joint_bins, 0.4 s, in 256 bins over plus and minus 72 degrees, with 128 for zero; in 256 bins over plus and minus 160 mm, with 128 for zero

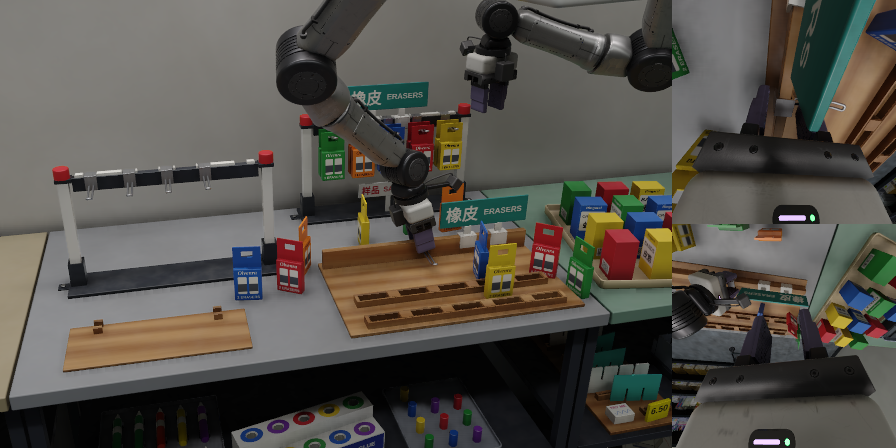R joints 19 25 -55 121 31 -108 60, 322 -90 1158, 0 1 -100, 7 -100 -1, 36. L joints 40 22 -112 78 48 -35 -26, 287 79 898, -6 -25 -97, -97 25 0, 35. Torso joints 720. Base. Camera -835 868 1583, 80 -42 -43, -46 -89 0

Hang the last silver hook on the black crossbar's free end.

128 128 128 128 128 128 128 98 128 128 128 128 128 128 128 44 128 128 128 128
